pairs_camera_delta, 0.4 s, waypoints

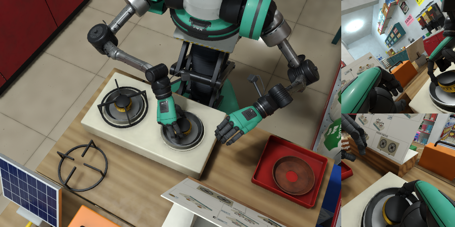R 43 47 1166, 48 50 72, -15 86 -49, 60, tips 15 9 125, 23 84 125, 6 85 126, -10 43 56, -22 42 51. L 169 68 1054, -48 63 61, 71 -12 69, 14, tips 15 -32 124, 21 -61 125, 4 -61 126, -12 -62 121, -28 -64 109. Base. Camera 1150, -3 -51 -86

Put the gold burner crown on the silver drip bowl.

R: position x=+0 y=+0 z=+1 rotation rx=+0.2 ry=+0.0 rz=+0.0 grip=+5 thumb thumb_x=+0 thumb_y=-3 thumb_z=+0 index index_x=-1 index_y=+3 index_z=+0 middle middle_x=+0 middle_y=+3 middle_z=+0 ring ring_x=+0 ring_y=-1 ring_z=+0 little little_x=+0 little_y=+0 little_z=+0 | L: position x=+0 y=+0 z=+0 grip=-1 thumb thumb_x=+0 thumb_y=+0 thumb_z=+0 index index_x=+0 index_y=-1 index_z=+0 middle middle_x=+0 middle_y=+0 middle_z=+0 ring ring_x=+0 ring_y=+0 ring_z=+0 little little_x=+0 little_y=+0 little_z=+0 | base forward=+0 left=+0 turn_left=+0.0
